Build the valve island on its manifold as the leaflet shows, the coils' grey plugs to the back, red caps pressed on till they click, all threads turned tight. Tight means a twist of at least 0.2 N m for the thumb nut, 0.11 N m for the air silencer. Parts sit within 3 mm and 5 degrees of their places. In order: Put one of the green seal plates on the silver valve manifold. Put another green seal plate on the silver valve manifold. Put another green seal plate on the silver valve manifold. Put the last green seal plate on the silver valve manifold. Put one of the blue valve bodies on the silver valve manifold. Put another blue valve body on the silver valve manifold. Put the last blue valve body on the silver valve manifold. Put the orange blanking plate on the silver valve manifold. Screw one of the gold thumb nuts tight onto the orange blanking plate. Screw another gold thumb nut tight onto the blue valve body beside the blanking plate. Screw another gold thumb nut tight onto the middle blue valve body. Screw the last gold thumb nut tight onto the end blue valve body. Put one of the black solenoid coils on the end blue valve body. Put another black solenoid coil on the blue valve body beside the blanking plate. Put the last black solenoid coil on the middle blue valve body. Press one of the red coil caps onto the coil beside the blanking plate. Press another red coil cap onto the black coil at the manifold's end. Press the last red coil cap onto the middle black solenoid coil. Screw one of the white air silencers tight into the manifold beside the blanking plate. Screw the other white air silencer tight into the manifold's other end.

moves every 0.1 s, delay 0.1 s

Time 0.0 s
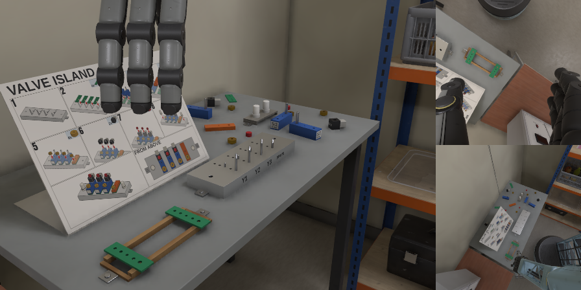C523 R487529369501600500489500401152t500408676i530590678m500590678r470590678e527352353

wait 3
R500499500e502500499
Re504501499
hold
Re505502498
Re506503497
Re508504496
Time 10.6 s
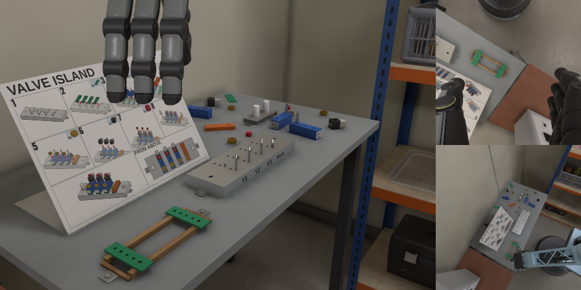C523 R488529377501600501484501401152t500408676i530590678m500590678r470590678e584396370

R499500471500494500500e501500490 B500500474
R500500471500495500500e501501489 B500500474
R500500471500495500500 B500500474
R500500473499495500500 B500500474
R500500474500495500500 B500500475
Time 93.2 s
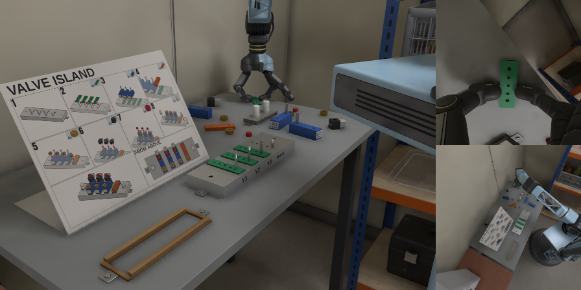C523 R539614617500600500599500516020t500476658i530623658m500520660r470623658e541486517

Ri500494505r500494505
hold
Rr500497503
Ri500498501r500498502
hold
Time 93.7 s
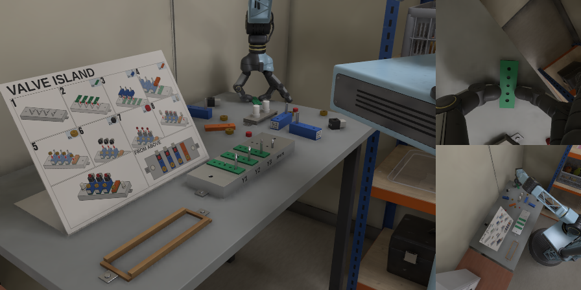C523 R539614617500600500599500516020t500476658i530617664m500520660r470617663e541486517

R500498499r500501499e497501498
R500490499
R500480496
R500469487500498500500r500499501
R499465474500495500500
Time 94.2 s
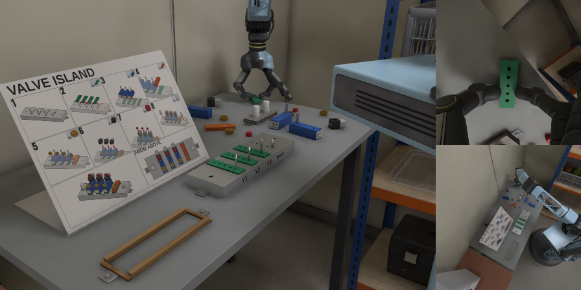C523 R539609616500600500599500516020t500476658i530616664m500520660r470618663e539480514

R498467460500492500500
R498474451499491500500i500500501r500501499e488454466
R498482446499490500500e488458464
R497487445499490499500
R497491443499489499500i500501499r500499500
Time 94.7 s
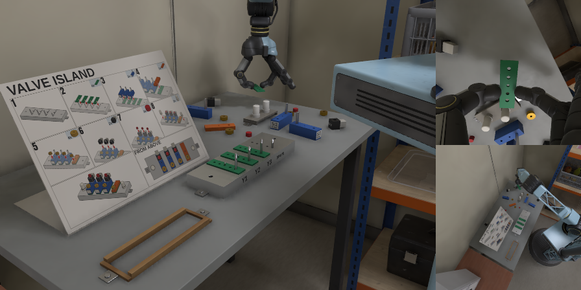C523 R538596594499600501595501530020t500476658i530617664m500520660r470617663e534457498

R497493443499489499500i500503497r500498501
R497496442499490500500
R498497443499490500500i500499500
R498498442499490499500e500473469
R498498443499489499500e500475469
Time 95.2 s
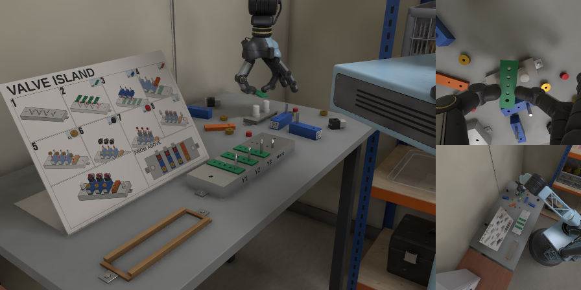C523 R537593566499600501588501547020t500476658i530617663m500520660r470616664e535440482

R497498442499490499500e502475470
R498498443499490500500e505475472
R498498443499490500500
R497498443499490500500
R497498443500489500500
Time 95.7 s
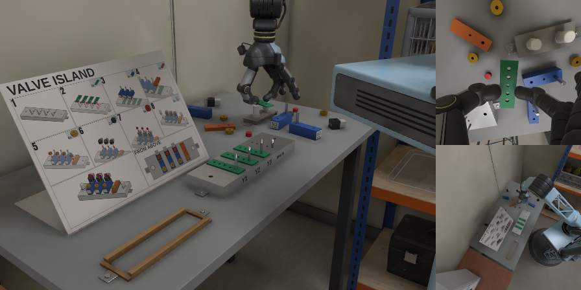C523 R536592537499600500579501562020t500476658i530616664m500520660r470616664e538427468

R498498443500489500500
R498499443499490500500
R497501444499490499500
R497506447499490500500
R498511452499491500500e502495490
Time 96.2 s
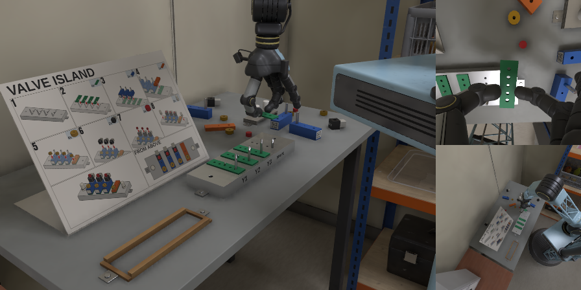C523 R534592509499600500566500575020t500476658i530616664m500520660r470616664e543418457

R499516468499494500500
R499517483
R500512495
hold
hold
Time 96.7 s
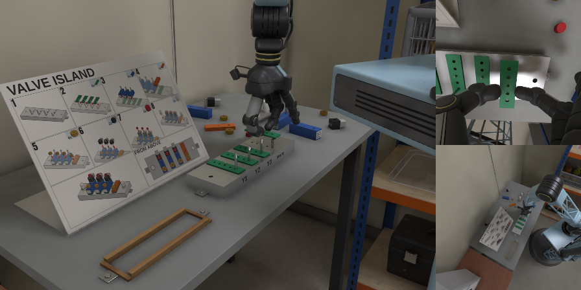C523 R534598497499600499560501580020t500476658i530616664m500520660r470616664e541420459

hold
hold
R500501499501500500500
R501503498501500499500
R501504498501500499500
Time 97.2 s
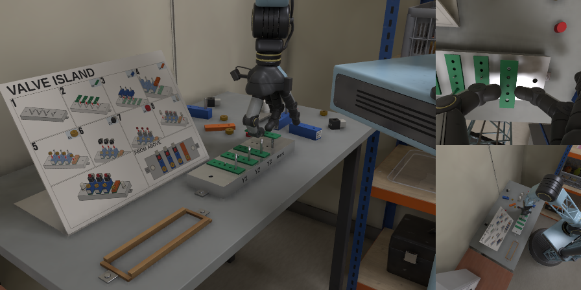C523 R534599497499600500561500580020t500476658i530616664m500520660r470616664e541420459

R500505499
R501505500
R501506501
R500506500
R500507500
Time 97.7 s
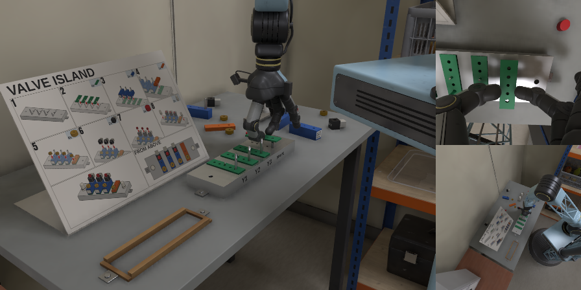C523 R534602497500600501561499580020t500476658i530616664m500520660r470616664e540422461

R500507500
R500506500
R500506500
R500506500
R500506500i500500501m500497499
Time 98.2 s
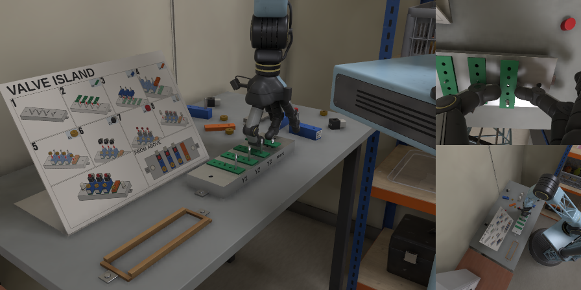C523 R534605497500600501561499580020t500476658i530616664m500520660r470616664e540424465

R500504500
hold
R500501500i500501499
Rt500501500i500503497
hold
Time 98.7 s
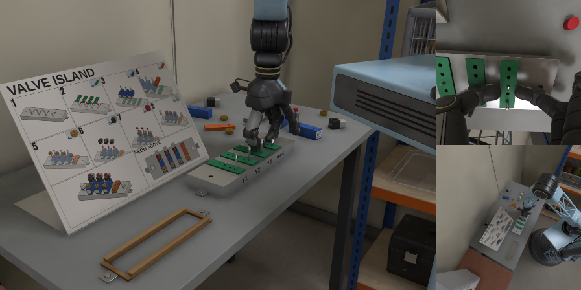C523 R534606497500600500560500580020t500477658i530617664m500520660r470616664e540425466

Ri500499500
Ri500499501m500499499
R500500500t500500499m500500501
R500499500t500499500m500501500
R500498500m500501500
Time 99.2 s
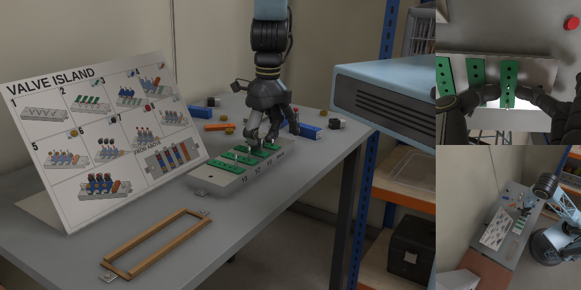C523 R534606497500600500560500580020t500477658i530617663m500520661r470616664e540425466

R501492500t500498500m500502499
R501484499t500497500i500504497m500503500r500505497
R500477499t500498500i500505495m500503500r500507495
R500475500i500505495r500506495
R500481500i500503497r500503497
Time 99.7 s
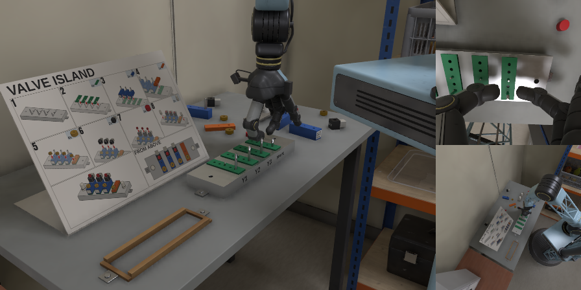C523 R534598496500600501561500580026t500474658i530619662m500524660r470622660e541419458

R500490500i500503497r500503497
Ri500503497r500505496
Ri500503497
Ri500503497r500503497
Rt500500501i500505496
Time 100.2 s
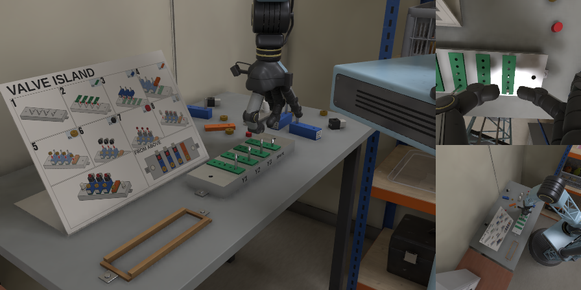C523 R534595497500600501561500580027t500474658i530617664m500524660r470625657e542418455

Rt500492508m500508507
Rt500475518m500528518
Rt500452520i500505495m500551519
Rt500446511m500555509
Ri500503497
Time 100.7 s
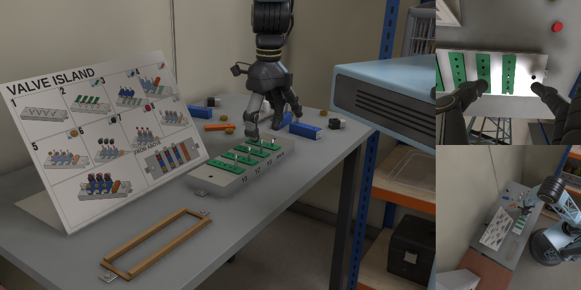C523 R534595497500600501561500580117t500432680i530621660m500572681r470625657e542418455

Rt500478497i500505496m500518497
Rt500488497
Rt500494498i500503497
Rt500499499m500499500
R501497501t500505500m500495500
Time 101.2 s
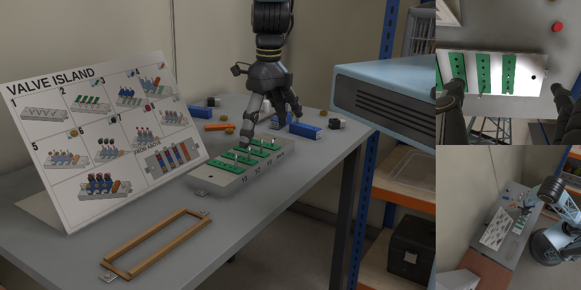C523 R534595497500600501561500580152t500409676i530624657m500590678r470625657e542418455

R502495502t500508500m500491500
R502493502t500509499m500490499
R502494502t500510499m500490499
R502494503t500509499m500490499
R503494503t500507500m500490500
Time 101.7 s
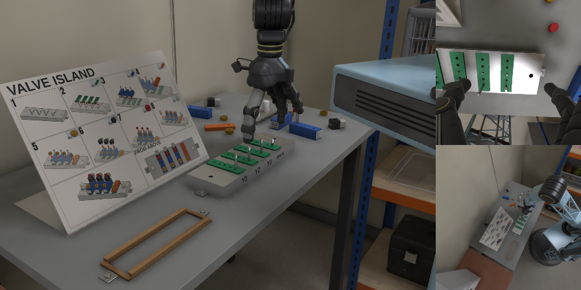C523 R535593498500600501561500580128t500422676i530625657m500574678r470625657e543416453

R504494504500499500500t500506500m500490500
R506494506t500506500m500489501
R508495509500499500500t500507499m500489500
R510496510500499500500t500508499m500488500
R511496511500498500500t500508500m500488500
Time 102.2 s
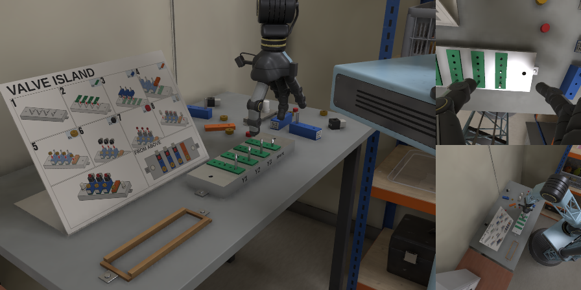C523 R538590501500600501559500581102t500432676i530625657m500558678r470625657e546415454

R511496512500498500500t500508500m500488500
R511495512500498500500t500509500m500489500
R510496511t500509500m500489500
R511497512500499500500t500510500m500489500
R511499513500498500500t500510500m500488500
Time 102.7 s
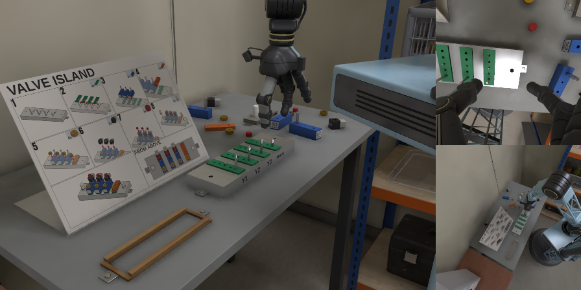C523 R543588507499600500557500582074t500444676i530625657m500541678r470625657e550413458

R512500513t500510500m500495500e501502508
R512500512500498499500t500510500m500495500e500502507
R511499512t500511500e503501508
R511499513500498500500t500512500e506500510
R512500513t500501500m500498500
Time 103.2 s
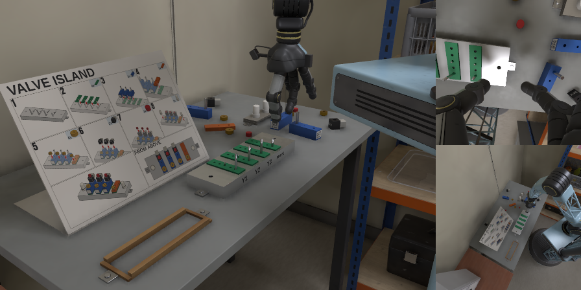C523 R549588513500600500554500584051t500458676i530625657m500533678r470625657e552414463

R512500512500498500500t500507499i500497503m500487497r500497503
R512500513t500502500i500501500m500500501r500501500
R512500513500498500500t500505500m500503501
R512501513t500504500i500501499r500501499
R512501513500498500500m500503500
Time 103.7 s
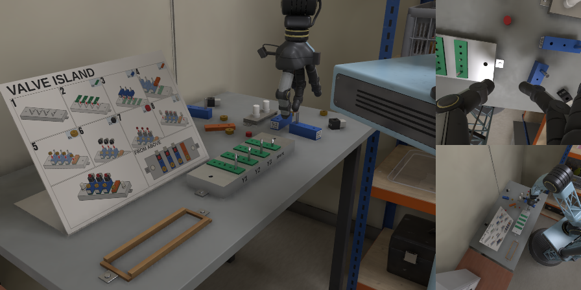C523 R555588519500600500551500586044t500464676i530624658m500531678r470624658e555415469

R512500513
R512500512501498500500
R511502512
R511504511500498500500i500502498r500502498
R510504511
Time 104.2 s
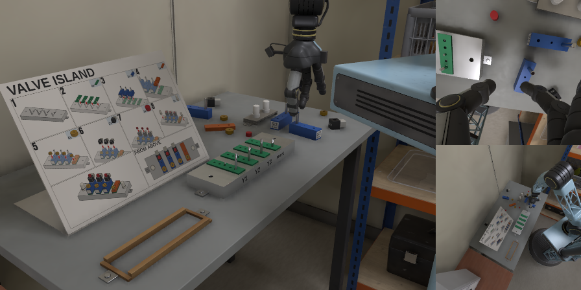C523 R561589525499600500549500587043t500465676i530623658m500532678r470623658e558416474

R510504511500499499500
R510504511500499500500
R510504511500498500500
R509504510
R507505507
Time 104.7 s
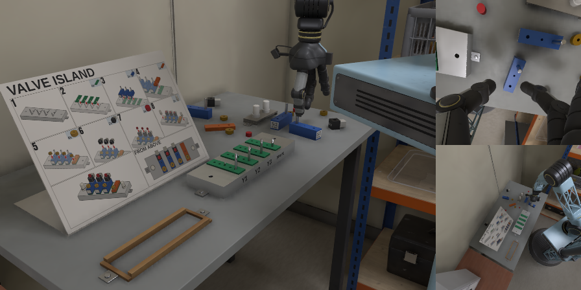C523 R566591531500600500547500589043t500465676i530623659m500532678r470623659e560418480

R504506504
R503506503500499500500
R502505502
R502505502
R502506502
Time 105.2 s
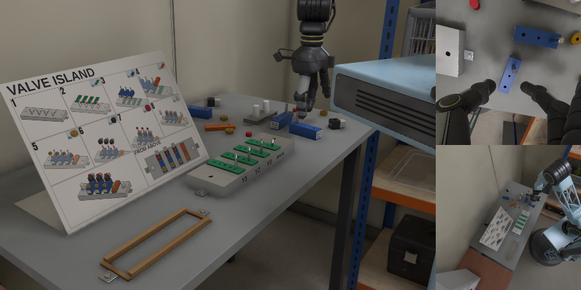C523 R567594532500600500546500589043t500465676i530623659m500532678r470623659e560420484

R502505502
R501503501
hold
hold
R501507499
R501513498
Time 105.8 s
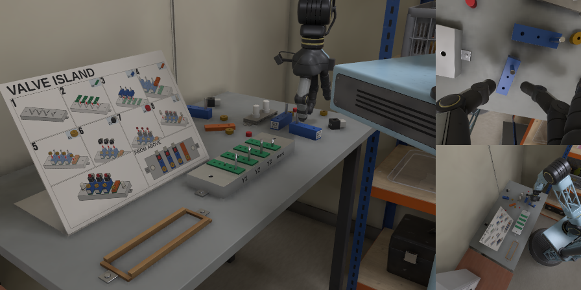C523 R567595533500600500546500589043t500465676i530623659m500532678r470623659e561421486

R501516498
R500515499
R500514500
R501514500
R500513500
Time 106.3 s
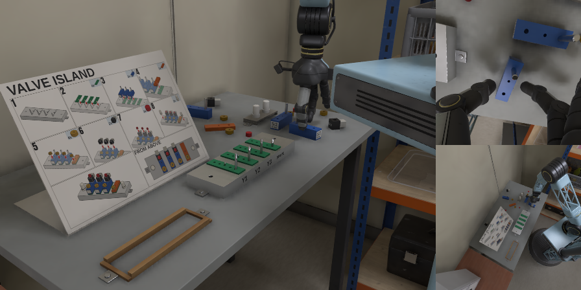C523 R568603532500600500546500589043t500465676i530623659m500532678r470623659e561426493

R500512500501500500500t500501500i500502498m500498500r500502498
R500508500t500505500m500495500
R500504500m500495500
Rt500505500m500495500
Rt500505500m500495500
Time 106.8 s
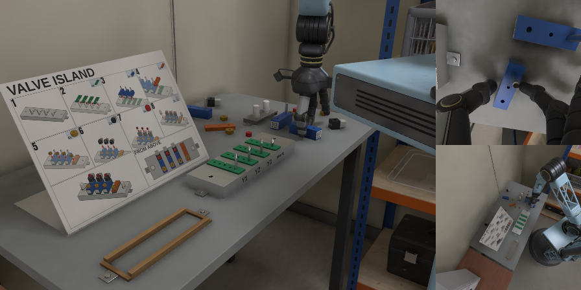C523 R568607532500600500546500589035t500469676i530622659m500528678r470622659e562428496

Rt500505500m500495500
Rt500504500m500495500
Rt500499500m500495500
Rt500502499m500495498
Rt500507498i500499500m500489496r500499500
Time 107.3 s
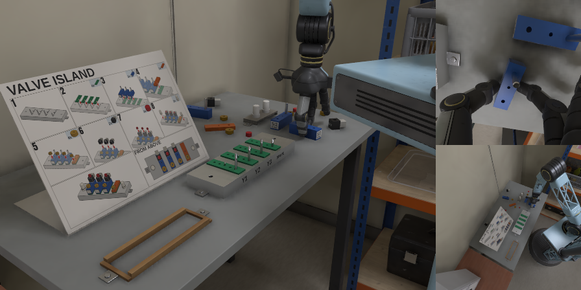C523 R568607532500600500546500589027t500472676i530622660m500523679r470622659e562428496

Rt500512496i500495504m500484493r500495504
Rt500513496i500493506m500484494r500493506
Ri500494505m500484494r500494505
Ri500495503r500495503
R500495499i500496503r500495503
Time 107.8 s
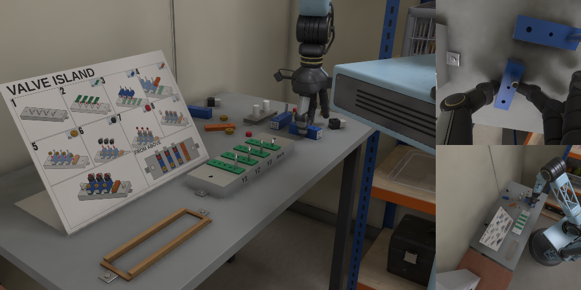C523 R568607532500600500546500589024t500474675i530611668m500521677r470611668e562428496

R499485498i500498501
R494474493e490482471
R486464484500499500500e486476456
R477464474i500496502r500505497
R470469465500498500500i500494503
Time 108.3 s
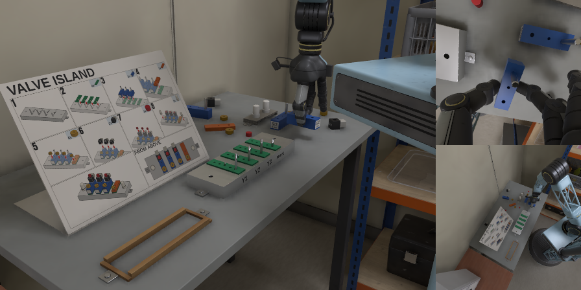C523 R563595527499600501545500589024t500474675i530607670m500521677r470603673e559419481

R465478460
R463484457499498499500i500494503
R462488456i500494503
R462491456500498500500
R462493456i500496502
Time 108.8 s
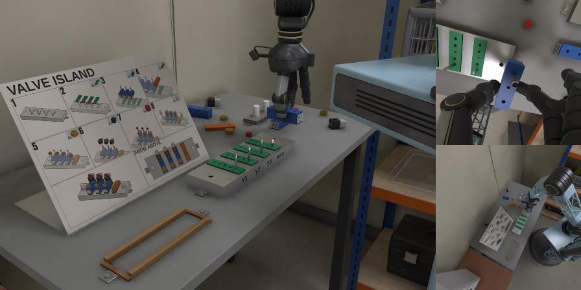C523 R545587506500600501543499590024t500474675i530598675m500521677r470608671e552412458

R462495456500498500500
R461496456i500497501e485499458
R461497456499498500500e486500458
R462496456
R462496456
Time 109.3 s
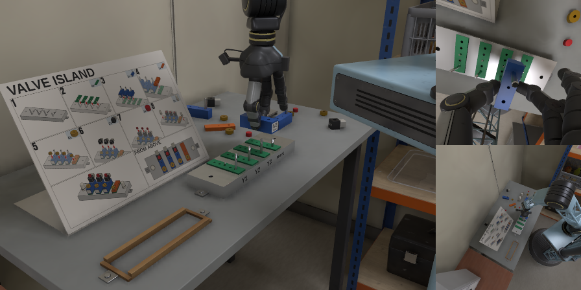C523 R526585484500600501540499591024t500474675i530594676m500521677r470608670e545411436

R463497456500498501500
R464499458
R470503466
R480509478
R491511489499499500500
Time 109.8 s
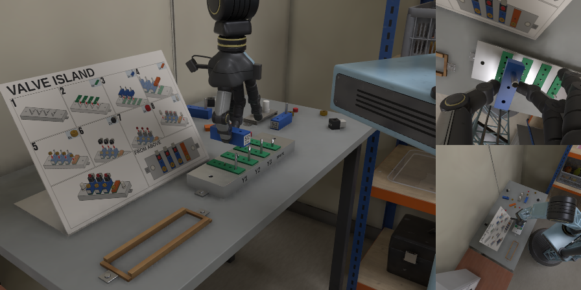C523 R510586466500600501539499592024t500474675i530594676m500521677r470608670e540413421

R497506497
hold
hold
hold
hold
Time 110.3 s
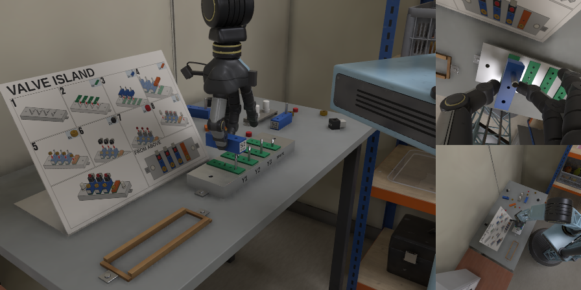C523 R509587465500600501538499592024t500474675i530594676m500521677r470608670e539415422

R501500501501501501500
R501501501501502501500
R501502501
R501503500
R501504500
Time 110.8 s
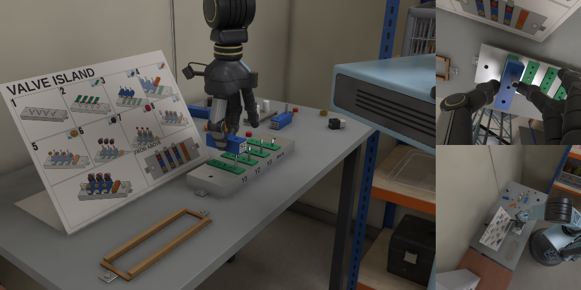C523 R509588465499600502540499592024t500474675i530594676m500521677r470608670e539415423

R500504500
R500505500
R500505501
R501506501
R500505500
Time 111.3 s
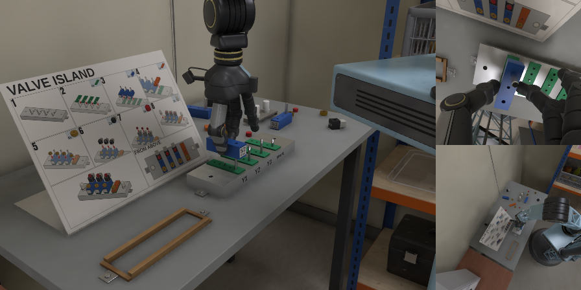C523 R509591466499600502540499592024t500474675i530594676m500521677r470608670e537416425

R500506499
R500505500
R501505501
R500505500
R500506499
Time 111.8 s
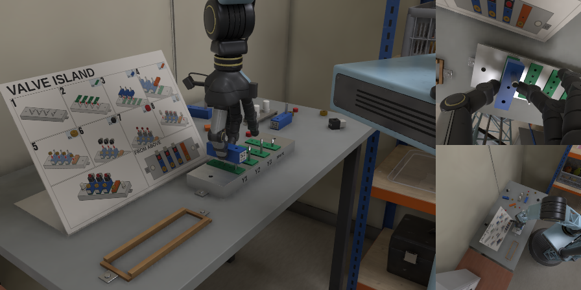C523 R509594465499600501540499592024t500474675i530594676m500521677r470608670e535418427

R500506500
R501506501
R501505500
R500505500
R500505500
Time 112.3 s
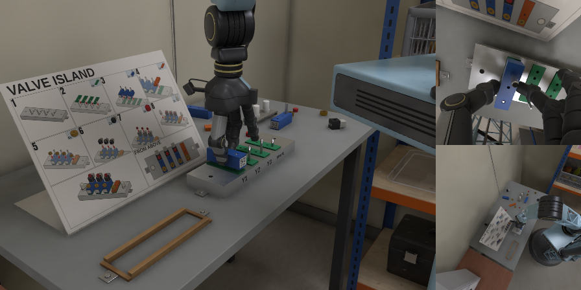C523 R509597465499600501540499592024t500474675i530594676m500521677r470608670e533420429

R500506500
R500504500
R500502500
R500499500
hold
hold
